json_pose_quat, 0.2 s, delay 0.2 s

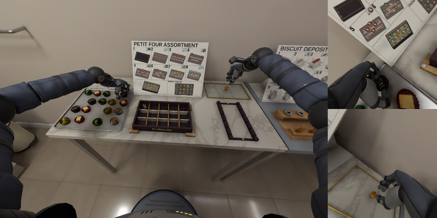R 741 -377 77, 1 0 -100, 100 -3 1, 14, tips 15 32 124, 24 62 125, 7 61 125, -10 40 66, -21 39 59. L 665 270 9, 0 1 -100, -93 37 0, 24, tips 16 -19 107, 17 -74 107, 6 -44 69, -10 -40 61, -21 -40 55. Base. Head 2 48. Camera 129 3 485, 67 3 -74, 4 -100 0
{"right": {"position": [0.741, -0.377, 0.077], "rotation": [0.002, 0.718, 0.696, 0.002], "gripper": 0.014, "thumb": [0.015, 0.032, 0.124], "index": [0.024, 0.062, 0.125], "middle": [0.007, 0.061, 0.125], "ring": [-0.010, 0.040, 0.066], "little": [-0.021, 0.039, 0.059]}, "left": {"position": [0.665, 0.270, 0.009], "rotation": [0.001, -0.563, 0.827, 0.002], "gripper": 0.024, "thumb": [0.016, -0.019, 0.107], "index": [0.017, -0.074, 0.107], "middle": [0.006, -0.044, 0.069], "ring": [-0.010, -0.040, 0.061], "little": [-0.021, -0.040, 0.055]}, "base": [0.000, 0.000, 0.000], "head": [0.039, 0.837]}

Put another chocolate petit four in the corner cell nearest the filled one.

{"right": {"index": [0.024, 0.062, 0.126]}, "left": {"position": [0.648, 0.258, 0.055], "rotation": [-0.002, -0.591, 0.807, 0.004], "gripper": 0.009, "thumb": [0.016, -0.023, 0.106], "index": [0.017, -0.071, 0.106], "middle": [0.006, -0.044, 0.065], "ring": [-0.010, -0.040, 0.058], "little": [-0.021, -0.040, 0.053]}}
